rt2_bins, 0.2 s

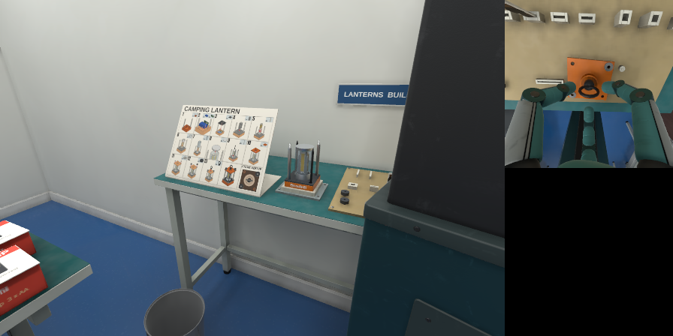R 324 119 70, 0 0 -100, -20 -98 0, 48, tips 0 -32 153, 28 16 153, -28 16 153. Base. Camera -408 41 370, 66 66 -35, 70 -72 -2

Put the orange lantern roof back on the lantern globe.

0 128 128 107 128 128 124 172 128 128 128 128 128 128 128 128 128 128 128 128
